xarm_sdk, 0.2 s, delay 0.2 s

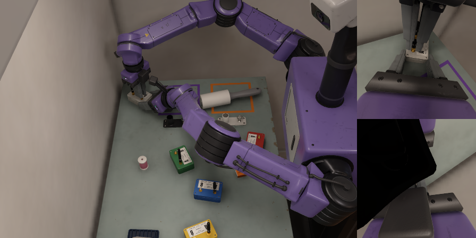R 614 -232 861, -1 0 -100, 53 85 0, 8. L 592 -231 822, 71 -45 -55, -54 -84 0, 54. Base. Camera 319 694 1815, 12 -64 -76, -99 -8 -8
right.set_servo_cartesian([614.1, -232.2, 861.0, -179.9, -0.3, 147.9])
right.set_gripper_position(71)
left.set_servo_cartesian([592.4, -231.3, 822.4, -179.5, -57.0, -33.1])
left.set_gripper_position(493)
base.move(0.0, 0.0, 0.0)

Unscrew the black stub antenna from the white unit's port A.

right.set_servo_cartesian([614.4, -232.3, 861.2, -180.0, -0.3, 150.5])
right.set_gripper_position(4)
left.set_servo_cartesian([592.1, -231.2, 822.5, -179.7, -57.0, -33.0])
left.set_gripper_position(402)
base.move(0.1, 0.0, 0.0)
